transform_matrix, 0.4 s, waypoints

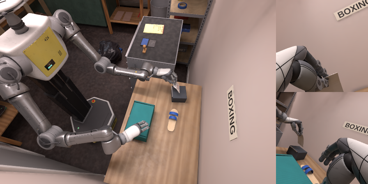R 756 -164 192, 27 52 -81, 62 55 55, 54, tips 13 16 134, 24 86 135, 6 86 135, -11 87 131. L 882 227 203, 71 -11 -70, -70 -19 -69, 0, tips 17 -42 134, 25 -54 135, 7 -55 136, -11 -52 130. Base. Camera 882 -419 1083, -22 47 -85, 94 33 -6
right matrix: -0.737 0.621 0.266 0.756 0.654 0.555 0.515 -0.164 0.172 0.554 -0.815 0.192; gripper: 0.054; thumb: 0.013 0.016 0.134; index: 0.024 0.086 0.135; middle: 0.006 0.086 0.135; ring: -0.011 0.087 0.131
left matrix: 0.056 -0.702 0.710 0.882 -0.974 -0.194 -0.114 0.227 0.218 -0.685 -0.695 0.203; gripper: 0.000; thumb: 0.017 -0.042 0.134; index: 0.025 -0.054 0.135; middle: 0.007 -0.055 0.136; ring: -0.011 -0.052 0.130
base: 0.000 0.000 0.000

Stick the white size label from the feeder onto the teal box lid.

right matrix: -0.737 0.621 0.267 0.756 0.654 0.555 0.515 -0.164 0.172 0.554 -0.815 0.192; thumb: 0.013 0.015 0.134
left matrix: -0.034 -0.792 0.609 0.816 -0.969 -0.122 -0.213 0.094 0.243 -0.598 -0.764 0.219; thumb: 0.017 -0.056 0.129; index: 0.023 -0.046 0.132; middle: 0.006 -0.049 0.133
